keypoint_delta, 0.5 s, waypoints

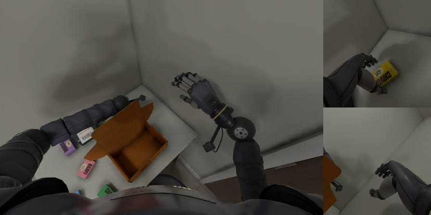R 62 365 306, -54 47 69, -45 -86 23, 50, tips 15 15 124, 21 79 125, 4 79 125, -12 80 122, -27 82 109. L -196 687 421, 2 100 -7, 35 -7 -93, 85, tips 15 3 124, 21 -96 125, 4 -97 125, -12 -97 122, -28 -96 106. Base. Head 2 57. Camera 739, 0 84 54, 100 0 0

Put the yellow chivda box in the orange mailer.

R500500500503503499499495501t500500500i500501500m500500500r500500500 L500530499494502517506500484t500491500i500511500m500509500r500509500l500511503 B500500500
